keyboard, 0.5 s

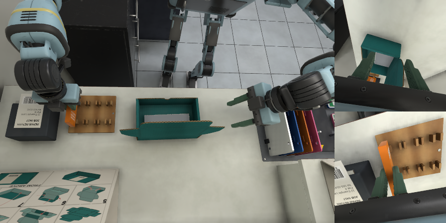R -251 642 226, -2 100 0, 100 2 3, 12. L 269 579 196, -51 86 -2, 11 4 -99, 60. Base. Camera 724, 10 94 32, 99 -10 0

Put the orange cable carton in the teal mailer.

R> d91 r42 w3 k2 q16 j2 x4
